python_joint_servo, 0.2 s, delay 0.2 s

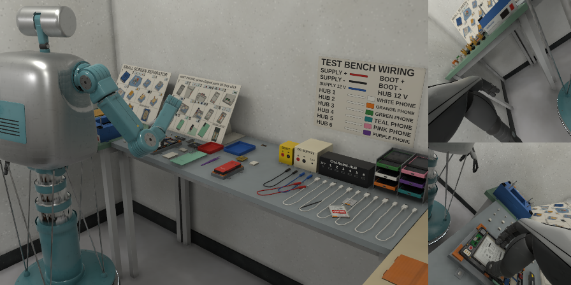R joints 12 33 2 110 68 -93 -57, 401 -275 835, 2 -1 -100, 28 96 0, 41, tips 15 18 124, 21 73 125, 4 76 126. L joints -66 -9 23 129 60 -29 -56, 80 305 720, 0 0 -100, -100 -1 0, 96, tips 15 12 123, 21 -106 124, 4 -106 125. Torso joints 296. Base. Camera -1157 -1361 1543, 83 42 -36, 45 -89 -1
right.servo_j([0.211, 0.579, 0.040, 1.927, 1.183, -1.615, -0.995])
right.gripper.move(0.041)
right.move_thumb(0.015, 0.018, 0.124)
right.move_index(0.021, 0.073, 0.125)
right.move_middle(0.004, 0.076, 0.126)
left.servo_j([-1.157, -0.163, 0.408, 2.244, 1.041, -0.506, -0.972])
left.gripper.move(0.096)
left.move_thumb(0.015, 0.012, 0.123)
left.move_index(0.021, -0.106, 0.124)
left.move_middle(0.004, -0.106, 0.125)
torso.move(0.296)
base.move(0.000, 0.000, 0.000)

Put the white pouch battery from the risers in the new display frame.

right.gripper.move(0.048)
right.move_thumb(0.016, 0.015, 0.124)
right.move_index(0.021, 0.078, 0.125)
right.move_middle(0.004, 0.077, 0.125)
